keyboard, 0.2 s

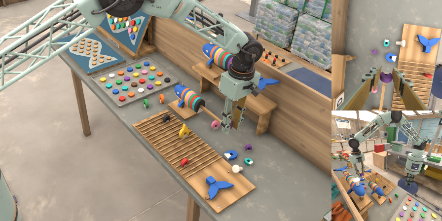R 257 906 1014, -3 100 -1, -81 -3 -58, 38. Base. Camera 1027, 0 63 77, 100 0 0

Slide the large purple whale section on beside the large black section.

> d1 f8 w1 x9
